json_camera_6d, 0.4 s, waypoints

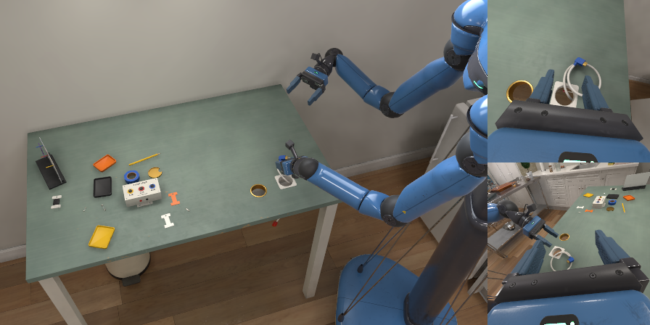R 219 -262 1780, -65 72 -25, -73 -50 46, 94. L 162 2 1763, -27 -9 96, 94 -26 24, 53. Base. Camera 1402, 0 -68 -74
{"right": {"position": [0.219, -0.262, 1.780], "rotation": [-0.204, -0.476, -0.855, -0.735, -0.502, 0.456], "gripper": 0.094}, "left": {"position": [0.162, 0.002, 1.763], "rotation": [-0.223, -0.963, -0.154, 0.937, -0.255, 0.238], "gripper": 0.053}, "base": [0.000, 0.000, 0.000]}

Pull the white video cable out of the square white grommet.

{"right": {"position": [0.219, -0.262, 1.780], "rotation": [-0.204, -0.477, -0.855, -0.735, -0.502, 0.456], "gripper": 0.094}, "left": {"position": [0.151, 0.033, 1.853], "rotation": [-0.196, -0.969, -0.151, 0.950, -0.226, 0.216], "gripper": 0.045}, "base": [0.000, 0.000, 0.000]}
